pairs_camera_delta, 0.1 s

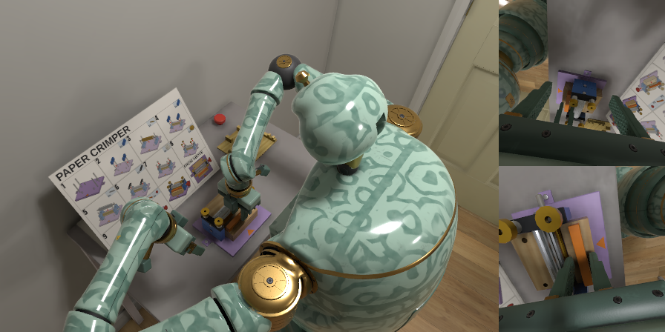R -28 133 1076, -1 62 78, 78 49 -39, 24. L -157 178 925, 23 36 91, -78 -49 39, 90. Base. Camera 996, 1 -63 -78

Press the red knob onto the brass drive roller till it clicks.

R: position x=+4 y=-37 z=-21 rotation rx=+1.2 ry=-0.3 rz=-1.7 | L: position x=+0 y=+0 z=+0
